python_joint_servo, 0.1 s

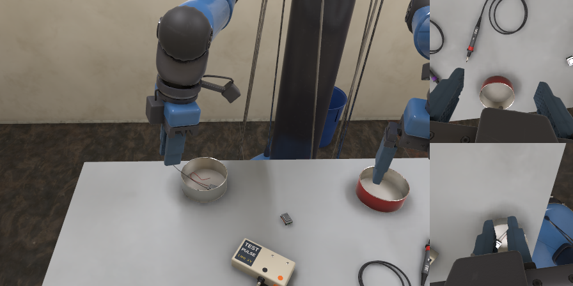R joints -9 5 99 -9 -99 57, 486 -184 102, 11 -13 -99, -76 -65 0, 18. L joints -2 9 105 0 -114 1, 478 205 157, 0 0 -100, 0 -100 0, 94. Torso joints 756. Base. Camera 922 46 555, -71 -24 -66, -32 95 0
right.servo_j([-0.161, 0.089, 1.721, -0.151, -1.721, 0.993])
right.gripper.move(0.018)
left.servo_j([-0.027, 0.152, 1.830, -0.001, -1.981, 0.023])
left.gripper.move(0.094)
torso.move(0.756)
base.move(0.000, 0.000, 0.000)

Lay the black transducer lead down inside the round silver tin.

right.servo_j([-0.231, 0.021, 1.773, -0.272, -1.624, 0.994])
right.gripper.move(0.019)
left.servo_j([-0.026, 0.150, 1.836, -0.001, -1.983, 0.023])
